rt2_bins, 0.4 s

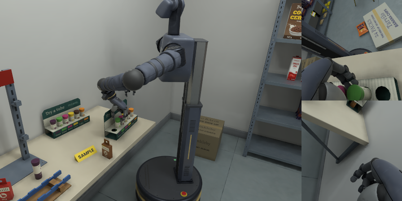R 321 -300 843, 0 0 -100, 83 57 0, 34, tips 15 13 124, 15 80 125, 7 43 75, -10 40 66, -21 39 59. L 378 228 898, 15 -4 -99, 99 2 15, 26, tips 15 -23 124, 24 -65 126, 6 -64 126, -10 -43 56, -22 -42 51. Base. Camera 285 1366 1502, -7 -92 -39, -100 7 4

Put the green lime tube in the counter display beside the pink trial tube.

0 128 128 128 128 128 128 165 128 128 128 128 128 128 128 128 128 128 128 128 128 128 128 128 128 123 128 128 128 223 128 136 130 128 125 129 128 124 130 128 128 128 128 128 128 128 128 128
